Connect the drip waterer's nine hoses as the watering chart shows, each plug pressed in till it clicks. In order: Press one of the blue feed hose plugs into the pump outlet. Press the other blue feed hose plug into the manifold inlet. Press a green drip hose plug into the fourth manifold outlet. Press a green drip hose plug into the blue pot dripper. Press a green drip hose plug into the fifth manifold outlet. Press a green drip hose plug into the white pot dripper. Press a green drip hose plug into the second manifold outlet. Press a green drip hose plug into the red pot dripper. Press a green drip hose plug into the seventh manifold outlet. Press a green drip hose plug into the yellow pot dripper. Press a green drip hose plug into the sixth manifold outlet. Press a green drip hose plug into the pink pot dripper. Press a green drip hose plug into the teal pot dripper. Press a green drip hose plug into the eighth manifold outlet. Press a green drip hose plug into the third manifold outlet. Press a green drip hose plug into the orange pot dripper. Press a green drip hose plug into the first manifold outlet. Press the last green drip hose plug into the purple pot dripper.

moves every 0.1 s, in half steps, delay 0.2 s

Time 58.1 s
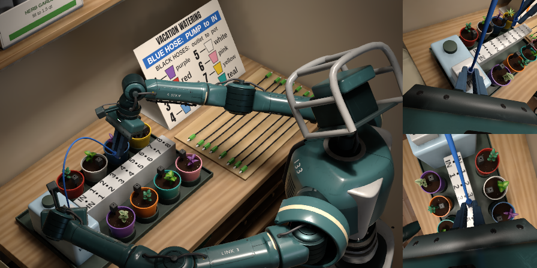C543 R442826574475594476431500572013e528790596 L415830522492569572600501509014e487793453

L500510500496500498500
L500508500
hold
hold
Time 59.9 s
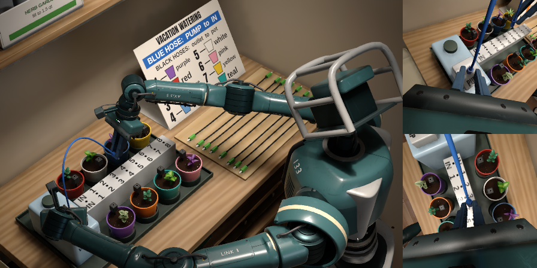C543 R440827573473593476433500575013e528791596 L415827521493570571600501509022e488792451

R466496462488516517500 L549438477502504500500
R462496456486516521500 L568438485504506500500
R463496454486516523500 L577440490506506501500
R461498454486514523500 L581444496506506501500
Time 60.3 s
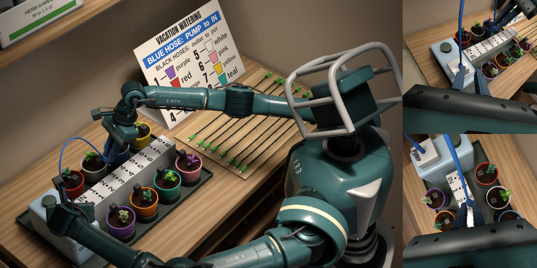C543 R434826565460587472443500582013e528794595 L425815516495569572600500507022e493787439

R461500454488514523500 L582446501504506498500
R462502456488516523500 L580452504504508498500
R464504460488514523500 L571464512506508499500
R467510466490512519500 L561476514504508498500
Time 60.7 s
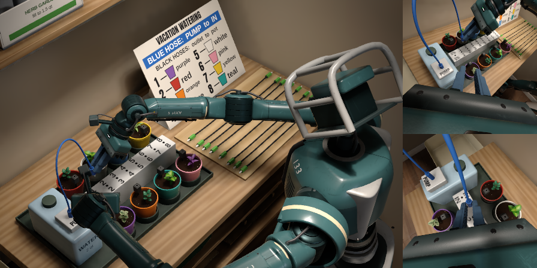C543 R425826555443576469453500588013e528798593 L443803516498567575600501503022e500785428

R472522477495508514500 L549484515502508498500
R480528484497506508500 L535490512502506498500
R489522493 L521496508502504500500
R494514495 L512498505502504500500
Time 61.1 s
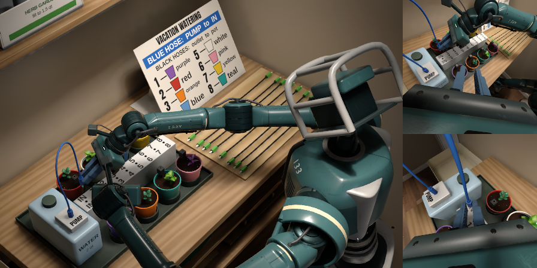C543 R419830549433568470459501591013e528802588 L454799519502565576600500498022e502785425

R496510500 L506498503
hold
hold
hold
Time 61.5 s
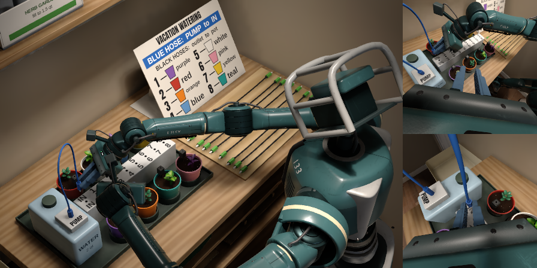C543 R418832549433567470459501591013e528802586 L456799520503564577600500496022e502785425

R500500500
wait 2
R509508489
R520518478502500502500
R518522480
R511522489
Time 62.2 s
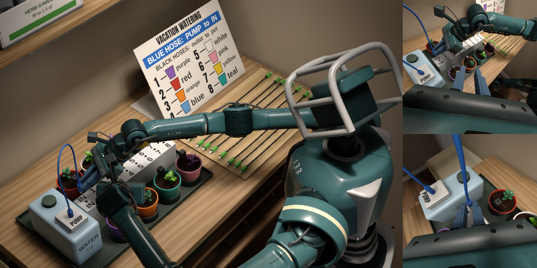C543 R420834546432567470460499591013e528805588 L456799520503564577600500496022e502785425

R507522495
R502520498
R500518500
R500516500
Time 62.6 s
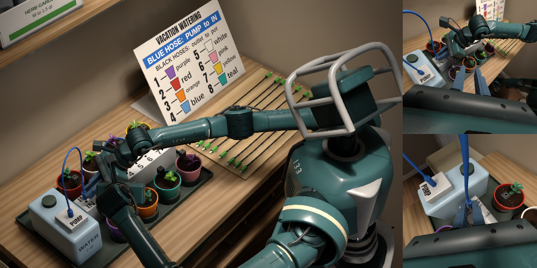C543 R422839545432567470460499591013e529808589 L456799520503564577600500496022e502785425

R500518502
R502524502
R502534502500500496500
R502542504
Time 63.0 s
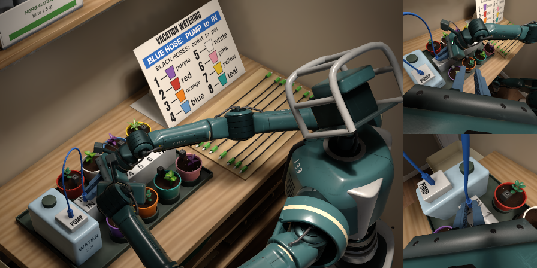C543 R422839545430565470459499591013e530810590 L456798520503564577600500496022e502785425

R503552506
R505558507
R503554506
R504540504 L496502502
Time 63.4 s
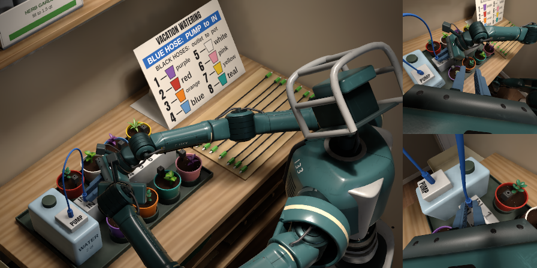C543 R422842545429563469459499591014e530812591 L456798520503564577600500496022e502785425

R502524504
R500514504
R500510502
hold
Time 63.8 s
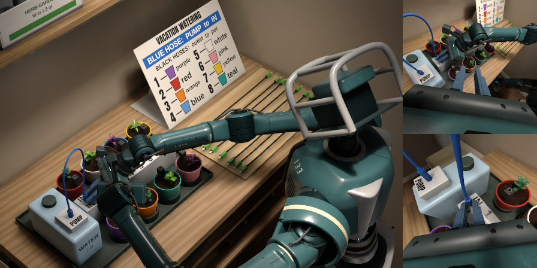C543 R422843545431565469459500591013e530811590 L456799520503564577600500496022e502785425

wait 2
R500504502
R498500500
R498496502502500496500
R500494502
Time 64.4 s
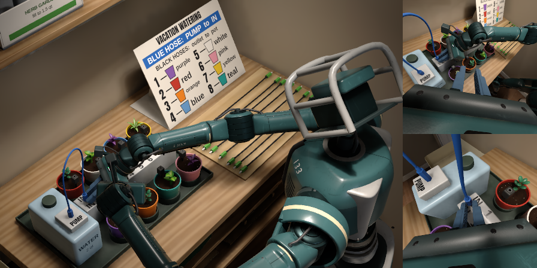C543 R422843545432566470459500591013e530810589 L456798520503564577600500496022e502785425

R502496502500500498500
R502500504
hold
hold
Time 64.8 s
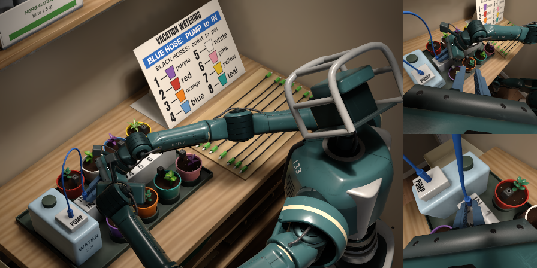C543 R422842545433568470459500591013e529809589 L456798520503564577600500496022e502785425

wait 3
R500502502
R500504502
R500506500
R500506500
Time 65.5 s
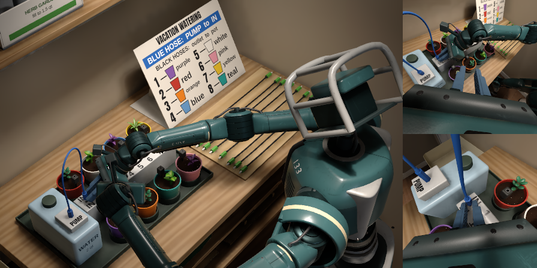C543 R422842546433568470459500591013e529809589 L456799520503564577600500496022e502785425

R500504500500500498500
R500504500500500496500
R500506500503500494500
R500506500503500494500
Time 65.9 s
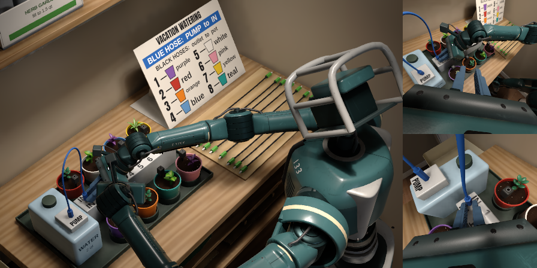C543 R422843545434569470459500591013e529809588 L456798520503564577600500496022e502785425

R498508500503500494500
R498508500503500494500
R500500500500500502500
hold
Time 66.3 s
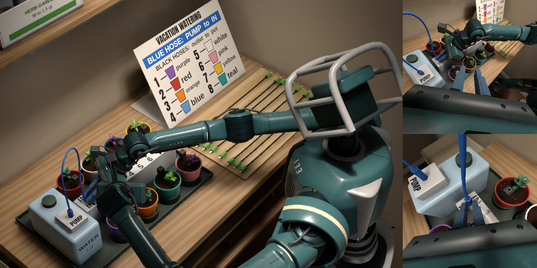C543 R422843545436572471459500591013e528806585 L456798520503564577600500496022e502785425

hold
hold
hold
hold
R500502502500500498500
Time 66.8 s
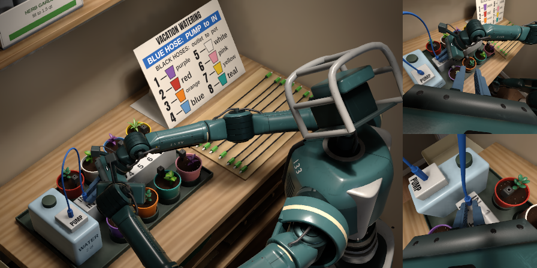C543 R422843545435570471459500591013e529808586 L456799520503564577600500496022e502785425

R500506502
R500508502
R500510502500502498500
R500512502502502496500
hold
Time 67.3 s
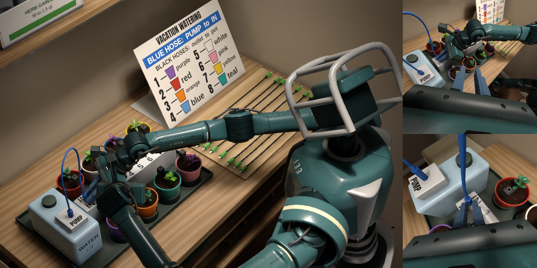C543 R422844545435570471459500591013e529808586 L456798520503564577600500496022e502785425

hold
R500510502500500498500
hold
hold
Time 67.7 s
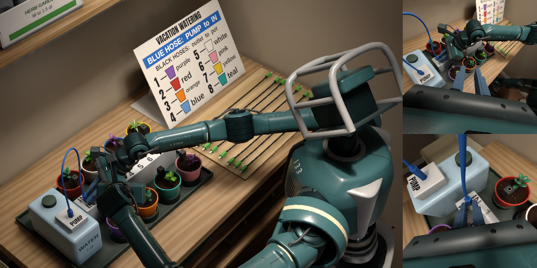C543 R422844545436571471459500591013e529807585 L456798520503564577600500496022e502785425

R502514502
R502518502502500496500
R502518502503500494500
hold
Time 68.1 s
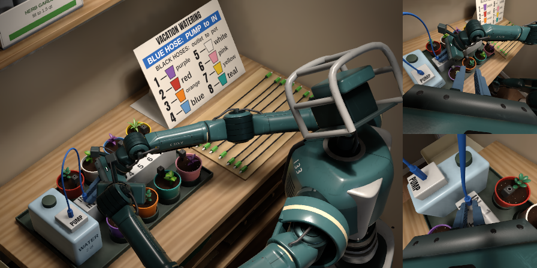C543 R422844545435571471459500591013e529808585 L456798520503564577600500496022e502785425

R502510502500500498500
R502504502498500500500
hold
hold
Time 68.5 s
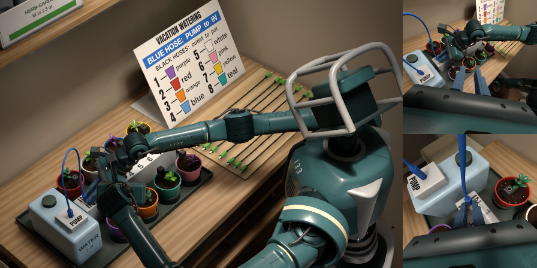C543 R422844545436571471459500591013e529808586 L456799520503564577600500496022e502785425

R500502500502500500510
R500500500
R498496498500500500500
R494490495
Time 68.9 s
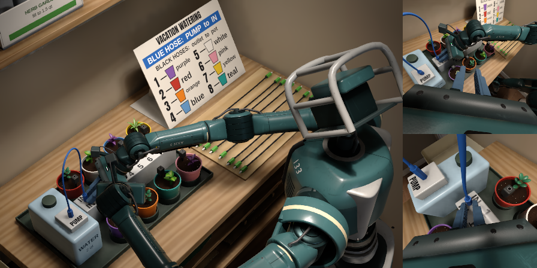C543 R422844546435570471459500591022e529808586 L456798520503564577600500496022e502785425

R494486495500500502500
R498490498
hold
hold
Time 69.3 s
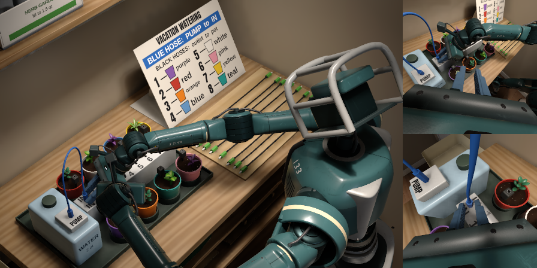C543 R421842545435570471459500591023e529807585 L456799520503564577600500496022e502785425

hold
R498500500500502500477
hold
hold
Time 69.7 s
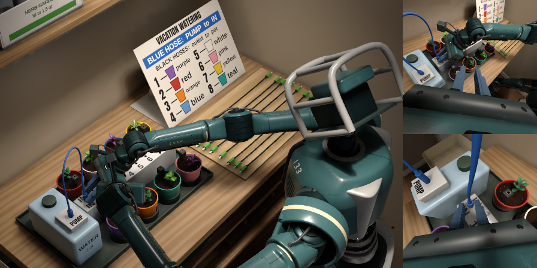C543 R421842545435570471460500591017e528806585 L456799520503564577600500496022e502785425

hold
hold
hold
R500502500
R502506500
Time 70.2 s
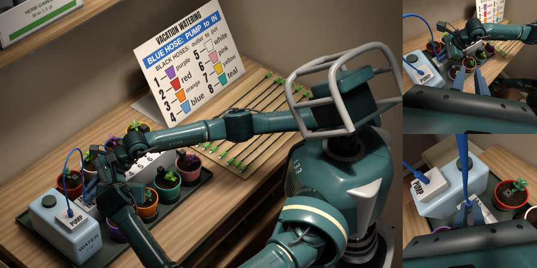C543 R421842545435570471460500592013e528806585 L456799520503564577600500496022e502785425

R502512502
R502518502
R502524502
R504530502500500496500
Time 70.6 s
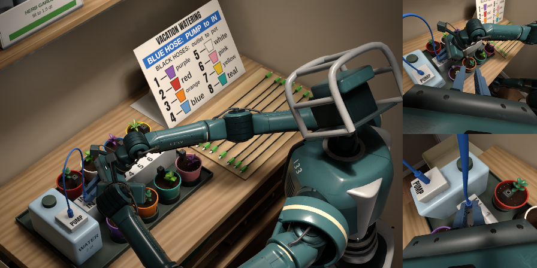C543 R421842545434569471460500592013e529807586 L456798520503564577600500496022e502785425

R504532502
R504530502
R504518502
R502506502500500496500
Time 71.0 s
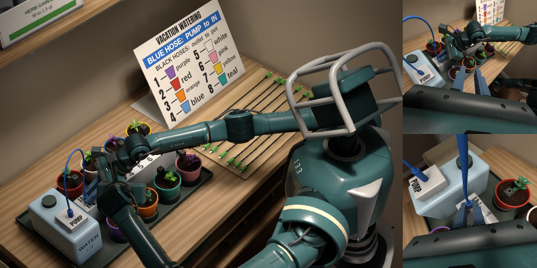C543 R421844545433568470460500591013e529808586 L456798520503564577600500496022e502785425

R500500500
hold
hold
hold
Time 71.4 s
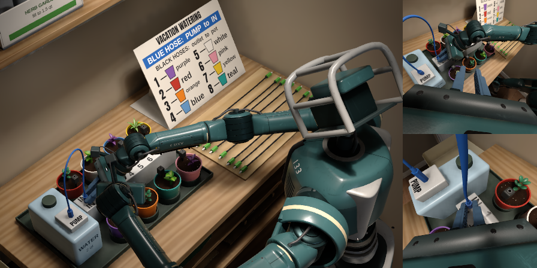C543 R421844545434569470459500591013e529808586 L456799520503564577600500496022e502785425

R502500500500500500510
R502500500500500500508
hold
hold
R500498502
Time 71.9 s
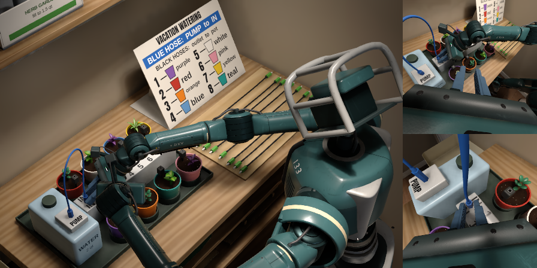C543 R421844545434569471459500591021e529808586 L456798520503564577600500496022e502785425

R506490505 L500504502496500500500
R515478508500500498500 L501506506494500499500
R529468515503498494500 L503510510488502501500
R538456522503496492500 L505516513484502502500
R553450534506492485500 L506520519480500502500
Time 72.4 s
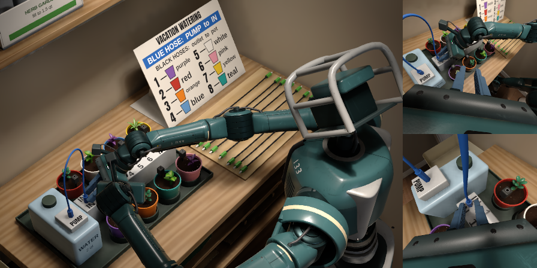C543 R424840546435570471459500591021e530808592 L456799521503567575600500496022e501784427

R564448545510490479500 L506522519476500501500
R567452549513488475500 L506520519476502501500
R567458551513486471500 L506522519476502501500
R565458551515484471500 L504520517476502501500
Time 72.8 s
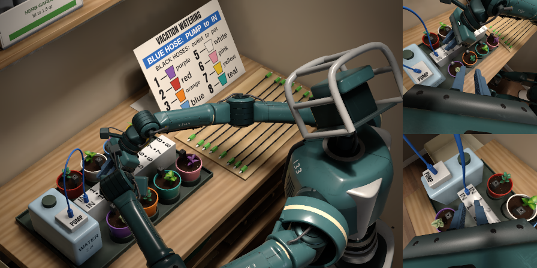C543 R438828556447580472453500588021e532803605 L457804525503579561600500495022e497781433

R563458553515484471500 L504518517478502502500
R563460553517484472500 L504516517478502502500
R563462553517484474500 L504516515478500502500
R559462552517482476500 L505514513480500502500
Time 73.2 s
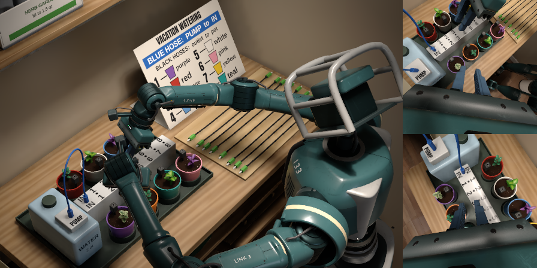C543 R450820566465591477444500583021e533794611 L458808528503588548600500493022e493778441

R557464550517480476500 L505514513482502502500
R546470541516484480500 L503512510486502501500
R535478532512488485500 L501508508488500501500
R518488518507492493500
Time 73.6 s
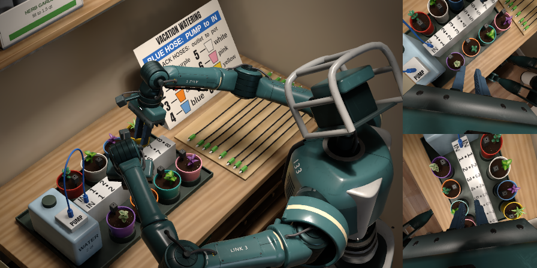C543 R462812578484598486433500575021e535787614 L459811531502594534600500492022e491775448

hold
R500500500
R500500500500500498500
hold
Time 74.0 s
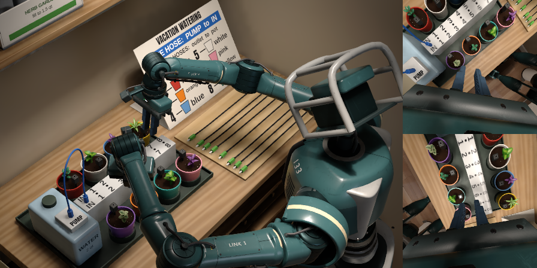C543 R465810581489599490430500571021e535786615 L459812532502595530600500493022e490775449

hold
B500499499
B499495490
B497488473
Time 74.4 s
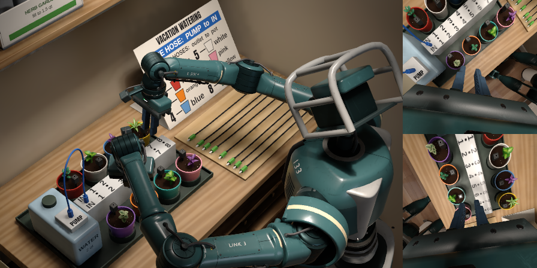C543 R466810581490599490430500571021e535785615 L459812532502595531600500492022e490775450

B495481456
B494475445
B493473441
B493475445
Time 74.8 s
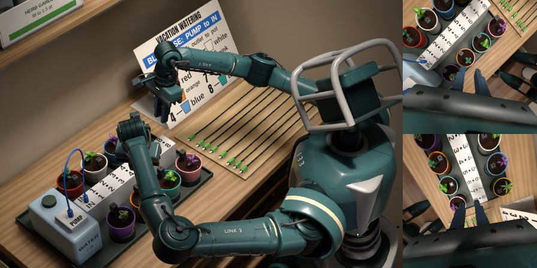C543 R481810607489599491441500581021e551785627 L467812559507595530598500478022e487775469

B495481456
B497488472
B499495487
B501494487
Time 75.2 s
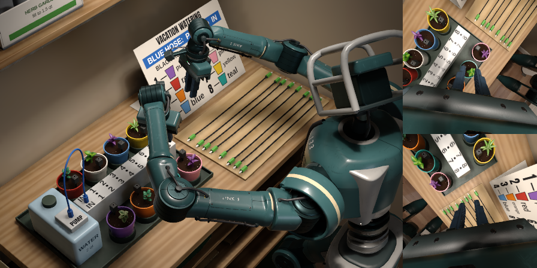C543 R496810625487599492450500587021e571785640 L477812579510595529595500467022e486775491

B502488472
B501479454
L505500507 B501474443
B502473441
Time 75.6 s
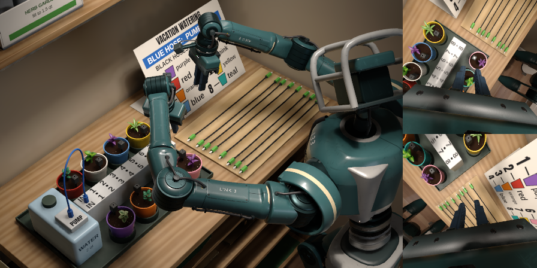C543 R509810642487599494460500592021e583785646 L486812598513595528591500458022e486775506

B502476446
B501481459
B501489476
hold
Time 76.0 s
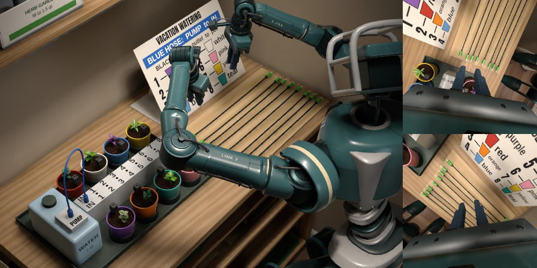C543 R532810663486599496474500597021e607785657 L502812623517595525583500445022e488775534

hold
hold
hold
hold
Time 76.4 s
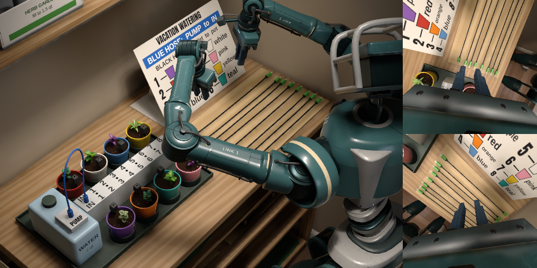C543 R532810663486599496474500597021e609785658 L502812623517595526583500445022e489775536

hold
hold
R511512511503494494500e504496502 L500514504493500505500
R523526527505488486500e508486505 L497532508485502508500
R534540542506484481500e512486505 L495546512480504514500
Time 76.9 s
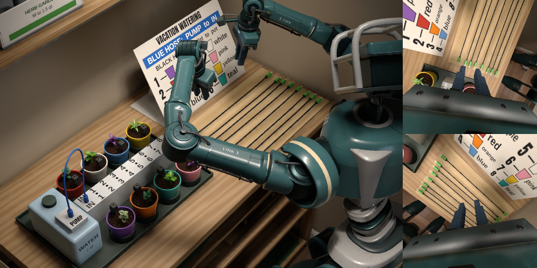C543 R532810663487599496473500596021e609785658 L502812623516595525583500444022e489775538

R539548548508480477500e504492504 L493554511476504518500
R541550553511478475500 L493556513474502517500
R540550555511478475500 L495554514474502519500
R540552557513478475500 L493554513474504519500
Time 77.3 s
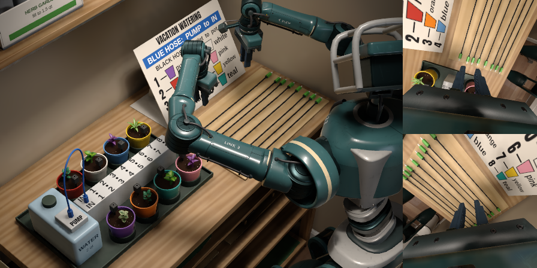C543 R540819673502600501461500592021e611783659 L501822626506599509582500442022e492774549

R538552558515476475500 L493552513476504520500
R538554560515476475500 L493552513476504520500
R536554562514478477500 L492552515474504519500
R533556564516478480500 L492550515474504521500
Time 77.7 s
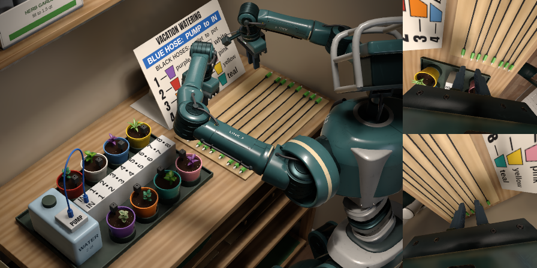C543 R548831686519597513445500583021e610787659 L499834629492599489580500440022e498777562

R531558564518476480500 L492550515476504522500
R528552557516478482500 L492546515478502520500
R523546551514482485500 L493540513480502516500
R516536542513486489500 L495530510485502512500
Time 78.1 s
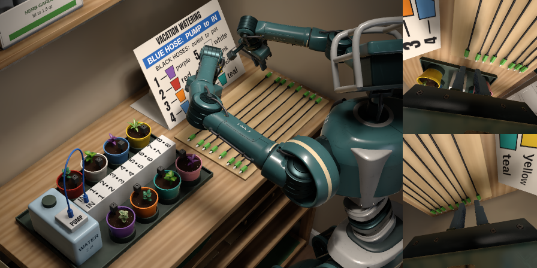C543 R556844699531591529431500573021e610792659 L497845632477593470579500438022e508783577

R513528532511488493500 L497522508487502511500
R508520521507492495500 L497516506491502509500
R504514515502494496500 L498510504495502506500
R501508506502496498500 L498504502
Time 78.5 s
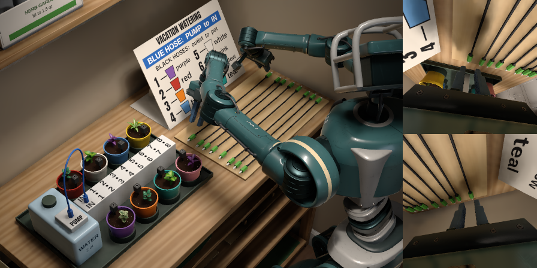C543 R559851708534585540424500565021e610795659 L496851634468586459578500437022e516788584

L500502502498500502500
R502500502
hold
R500500500
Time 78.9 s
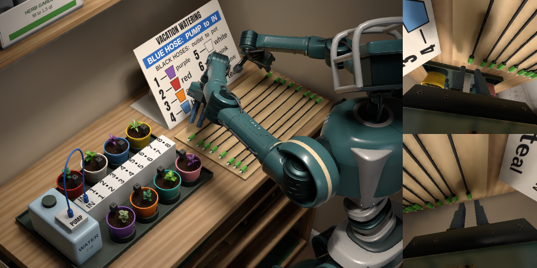C543 R559853709534584541423500563021e610796659 L496852635466584458578500437022e517789585

hold
hold
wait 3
L498502498
hold
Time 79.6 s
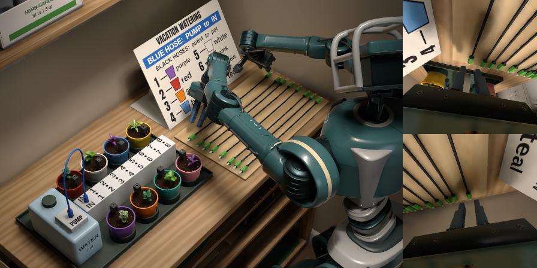C543 R559853709534584541423500563021e610796659 L496852635466584458578500437022e517789585

L500500500
hold
hold
R509512509511502491500 L493512493491502507500
